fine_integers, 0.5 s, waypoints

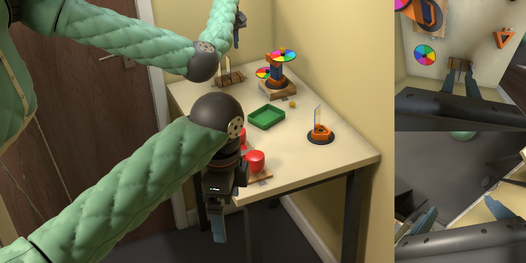R 743 -217 387, 0 0 -100, 0 100 0, 110. L 525 867 175, -1 -1 -100, -85 -52 1, 24. Base. Camera 937 -899 1072, -26 78 -57, 96 24 -11
74314,-21661,38683,8,-31401,-6,11000,52481,86674,17506,27290,-15352,-12,2371,0,0,0

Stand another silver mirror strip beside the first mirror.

74341,-21608,38682,6,-31400,-6,11000,49479,89419,14390,27615,-14984,-85,2371,0,6,3
